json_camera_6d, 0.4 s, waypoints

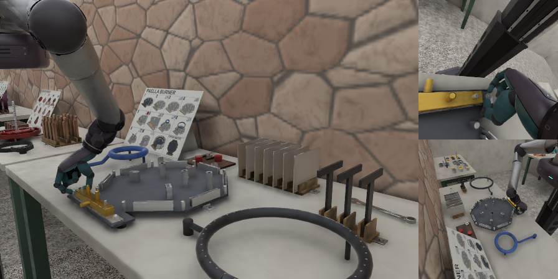R -379 154 951, 2 98 22, -98 6 -18, 7, tips 17 30 107, 18 60 109, 7 45 63, -10 42 56, -22 42 51. Base. Camera 1189, -2 -98 -22
{"arm": {"position": [-0.379, 0.154, 0.951], "rotation": [0.187, 0.212, -0.959, -0.982, 0.063, -0.178], "gripper": 0.007, "thumb": [0.017, 0.030, 0.107], "index": [0.018, 0.060, 0.109], "middle": [0.007, 0.045, 0.063], "ring": [-0.010, 0.042, 0.056], "little": [-0.022, 0.042, 0.051]}, "base": [0.000, 0.000, 0.000]}

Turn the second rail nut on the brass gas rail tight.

{"arm": {"position": [-0.378, 0.155, 0.950], "rotation": [0.961, 0.043, -0.273, -0.276, 0.215, -0.937], "gripper": 0.010, "thumb": [0.017, 0.029, 0.107], "index": [0.017, 0.065, 0.108], "middle": [0.007, 0.043, 0.069], "ring": [-0.010, 0.041, 0.060], "little": [-0.021, 0.040, 0.055]}, "base": [0.000, 0.000, 0.000]}
